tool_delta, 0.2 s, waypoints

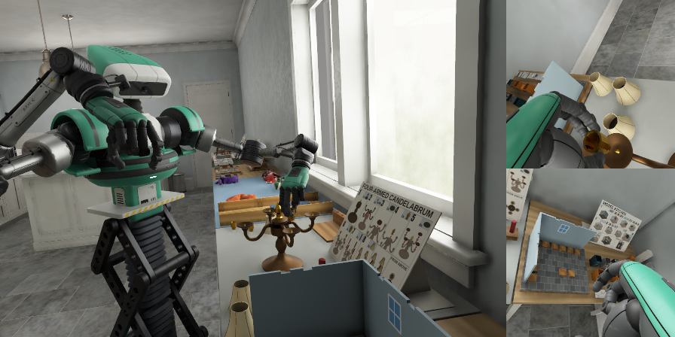R -228 75 611, 0 100 1, 93 1 -38, 40, tips 15 9 117, 15 85 118, 6 43 74, -10 40 66, -22 39 59. L 95 299 983, -1 100 1, 54 0 84, 21, tips 14 -28 124, 24 -65 125, 6 -64 125, -10 -43 56, -22 -41 51. Base. Camera 538, -1 16 99, 100 8 0

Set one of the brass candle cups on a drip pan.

R500500500500500500501t500500500i500499500m500501500r500500500l500500500 L500501504500500500485t501489497i499507498m500504498r500500500l501500500 B500500500
